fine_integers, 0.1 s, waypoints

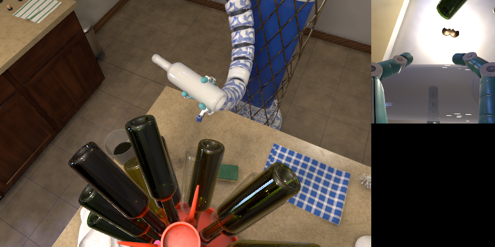R 783 -52 420, 60 -20 78, -15 92 35, 72, tips 0 -43 146, 36 21 147, -41 24 151. Camera 1244 186 1102, -44 -27 -86, -47 88 -4
78304,-5153,41992,2995,6135,2658,7163,0,-4287,14642,3584,2098,14677,-4054,2388,15080

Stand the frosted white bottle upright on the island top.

77929,-6609,39314,2107,6887,1632,5746,0,-3303,14500,2838,2237,14619,-2026,1110,14822
